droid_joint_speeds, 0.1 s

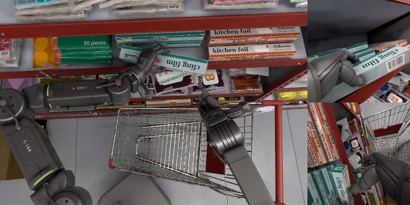R joints 97 -1 -90 74 -98 50 -5, 561 238 1278, 26 94 -22, 25 -28 -93, 74, tips 13 -3 105, 18 83 105, 3 84 105, -11 81 102, -23 81 89. L joints 86 92 -92 125 16 -46 111, 538 399 1252, 66 -18 -73, -67 -57 -47, 43, tips 12 -14 105, 20 -70 106, 6 -69 105, -9 -36 47, -19 -35 43. Torso joints 898. Camera 303 165 1986, 16 19 -97, 78 -63 0

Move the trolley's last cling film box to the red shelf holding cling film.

[0.05, 0.57, 0.00, 0.76, -0.10, 0.04, 0.23, 0.05, 0.000, 0.000, 0.000, 0.004, -0.018, 0.006, 0.000, 0.000, 0.000, 0.000, 0.000, 0.000, 0.000, 0.000, 0.000, -0.04, -0.31, 0.02, -0.14, -0.07, -0.75, 0.16, 0.65, 0.000, 0.000, 0.000, 0.000, 0.000, 0.000, 0.000, 0.000, 0.000, 0.000, 0.000, 0.000, 0.000, 0.000, 0.000, 0.000]
